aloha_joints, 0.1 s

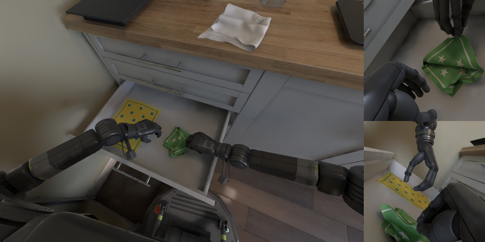R joints 66 33 -103 99 53 10 -5, 388 77 548, 11 61 -79, 17 77 62, 0, tips 12 39 125, 17 49 125, 4 46 125, -12 47 121, -28 49 110. L joints 6 61 -21 126 47 -47 1, 389 243 563, 0 0 -100, -77 64 0, 30, tips 15 -24 125, 21 -69 125, 4 -69 125, -13 -70 122, -28 -72 109. Torso joints 110. Base. Head 14 46. Camera 209 21 1154, 44 17 -88, 23 -97 -7
[0.112, 1.061, -0.359, 2.198, 0.824, -0.827, 0.019, 0.31, 0.015, -0.024, 0.125, 0.021, -0.069, 0.125, 0.004, -0.069, 0.125, -0.013, -0.070, 0.122, -0.028, -0.072, 0.109, 1.146, 0.583, -1.793, 1.732, 0.931, 0.183, -0.090, 0.00, 0.012, 0.039, 0.125, 0.017, 0.049, 0.125, 0.004, 0.046, 0.125, -0.012, 0.047, 0.121, -0.028, 0.049, 0.110, 0.110, 0.000, 0.000, 0.000, 0.244, 0.804]

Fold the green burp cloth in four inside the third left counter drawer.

[0.112, 1.060, -0.358, 2.198, 0.824, -0.827, 0.020, 0.32, 0.015, -0.024, 0.125, 0.021, -0.070, 0.125, 0.004, -0.070, 0.125, -0.013, -0.069, 0.122, -0.027, -0.071, 0.109, 1.103, 0.574, -1.764, 1.730, 0.927, 0.166, -0.119, 0.00, 0.018, 0.062, 0.115, 0.019, 0.036, 0.120, 0.005, 0.041, 0.122, -0.012, 0.047, 0.121, -0.028, 0.050, 0.110, 0.110, 0.000, 0.000, 0.000, 0.244, 0.804]
